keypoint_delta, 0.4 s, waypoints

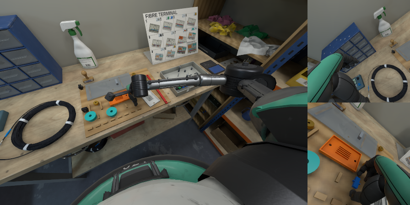R -98 441 323, 0 100 -1, -41 1 91, 24, tips 15 20 124, 15 73 125, 7 44 74, -10 41 66, -21 39 60. L -463 64 133, 1 100 0, 45 0 -89, 96, tips 15 12 123, 21 -106 124, 4 -106 125, -13 -107 122, -28 -104 102. Base. Head -18 52. Camera 1365, 1 82 57, 100 -2 0

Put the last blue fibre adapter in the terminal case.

R501503500499500505502499497t500504500i500495500m500500500r500500499l500500500 L500500500 B500500500
